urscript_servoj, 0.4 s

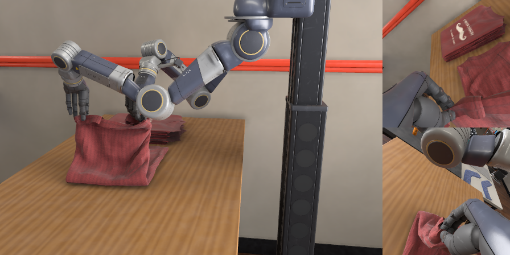R joints -3 41 -40 97 45 -91 -16, 403 101 993, -1 0 -100, 23 97 0, 0, tips 15 47 121, 19 59 126, 4 56 125, -13 51 122, -28 53 109. L joints 10 60 -23 54 55 -93 -59, 611 99 993, 0 1 -100, -24 97 1, 2, tips 14 -33 125, 21 -50 125, 5 -51 126, -13 -47 122, -28 -49 109. Torso joints 625. Base. Camera 101 1283 1309, 12 -95 -28, -99 -13 0
servoj([-0.0551, 0.7230, -0.7027, 1.6908, 0.7773, -1.5893, -0.2858]) # right
rq_move(255) # right
set_thumb([0.015, 0.047, 0.121]) # right
set_index([0.019, 0.059, 0.126]) # right
set_middle([0.004, 0.056, 0.125]) # right
set_ring([-0.013, 0.051, 0.122]) # right
set_little([-0.028, 0.053, 0.109]) # right
servoj([0.1807, 1.0523, -0.4082, 0.9384, 0.9533, -1.6267, -1.0327]) # left
rq_move(249) # left
set_thumb([0.014, -0.033, 0.125]) # left
set_index([0.021, -0.050, 0.125]) # left
set_middle([0.005, -0.051, 0.126]) # left
set_ring([-0.013, -0.047, 0.122]) # left
set_little([-0.028, -0.049, 0.109]) # left
set_torso([0.625])
set_base([0.000, 0.000, 0.0000])

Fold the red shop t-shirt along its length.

servoj([0.0604, 0.6219, -0.7050, 1.7553, 0.7776, -1.6105, -0.3906]) # right
set_thumb([0.019, 0.072, 0.107]) # right
set_index([0.020, 0.038, 0.117]) # right
set_middle([0.005, 0.047, 0.120]) # right
set_ring([-0.013, 0.052, 0.122]) # right
servoj([0.1120, 1.0242, -0.4217, 0.9251, 0.9298, -1.5550, -0.9992]) # left
rq_move(254) # left
set_thumb([0.020, -0.073, 0.105]) # left
set_index([0.019, -0.028, 0.114]) # left
set_middle([0.005, -0.040, 0.120]) # left
